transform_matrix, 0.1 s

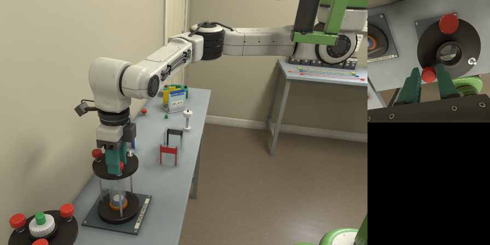R 826 427 204, 1 0 -100, 8 -100 0, 32. Base. Camera 546 929 619, 20 -86 -46, -97 -25 5
matrix: 0.997 0.082 0.009 0.826 0.082 -0.997 -0.002 0.427 0.009 0.003 -1.000 0.204; gripper: 0.032
base: 0.000 0.000 0.000

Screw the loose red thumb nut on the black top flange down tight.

matrix: 0.842 0.540 0.008 0.826 0.540 -0.842 0.003 0.427 0.008 0.002 -1.000 0.204
